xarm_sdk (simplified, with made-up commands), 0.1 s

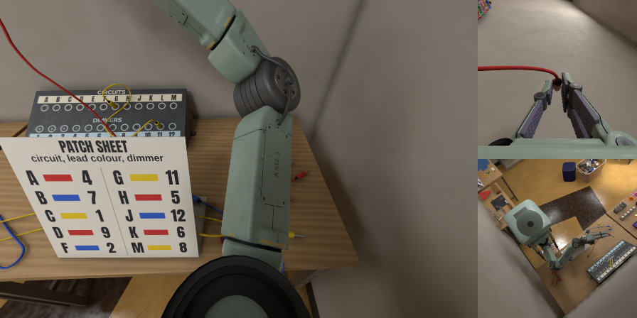R 701 398 1462, 49 83 25, -13 -22 97, 15. Base. Head -2 47. Camera 236 -3 1313, 68 -2 -73, -4 -100 0
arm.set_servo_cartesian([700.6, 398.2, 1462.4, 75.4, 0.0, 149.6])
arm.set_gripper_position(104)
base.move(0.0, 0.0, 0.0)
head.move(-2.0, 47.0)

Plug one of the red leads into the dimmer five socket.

arm.set_servo_cartesian([700.6, 398.1, 1462.5, 75.3, 0.0, 149.5])
arm.set_gripper_position(3)
base.move(0.0, 0.1, 0.0)
